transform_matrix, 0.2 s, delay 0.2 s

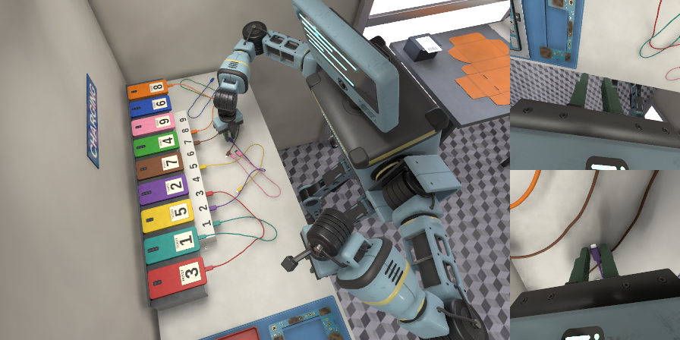R 441 -281 867, 1 1 -100, -96 -28 -1, 19. L 370 342 1092, 1 2 -100, -2 -100 -2, 23. Base. Camera 566 494 1857, -15 -51 -85, -96 29 0
right matrix: 0.283 -0.959 0.007 0.441 -0.959 -0.283 0.013 -0.281 -0.010 -0.010 -1.000 0.867; gripper: 0.019
left matrix: 1.000 -0.023 0.011 0.370 -0.023 -1.000 0.015 0.342 0.011 -0.016 -1.000 1.092; gripper: 0.023
base: 0.000 0.000 0.000

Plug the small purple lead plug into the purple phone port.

right matrix: 0.280 -0.960 0.009 0.441 -0.960 -0.280 0.012 -0.279 -0.009 -0.011 -1.000 0.861
left matrix: 1.000 -0.023 0.011 0.370 -0.023 -1.000 0.015 0.342 0.010 -0.016 -1.000 1.092
